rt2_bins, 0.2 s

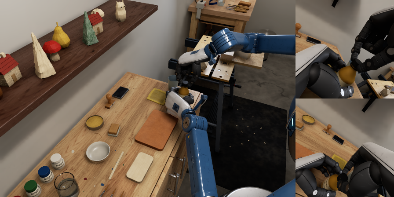R 609 -169 155, 2 2 -100, 100 -6 2, 7, tips 22 47 175, 22 89 177, 9 61 98, -14 57 87, -30 57 79. L 612 -174 79, 0 -94 -35, -100 3 -8, 42, tips 21 -36 176, 30 -98 178, 6 -100 177, -18 -100 172, -39 -99 155. Camera 390 727 835, 32 -68 -66, -90 -43 0

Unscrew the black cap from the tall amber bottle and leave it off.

0 128 128 126 128 128 128 255 128 128 128 128 128 128 128 128 126 128 129 126 127 129 126 128 128 128 128 128 128 206 128 128 128 128 128 128 128 128 128 128 128 128 128 128 128
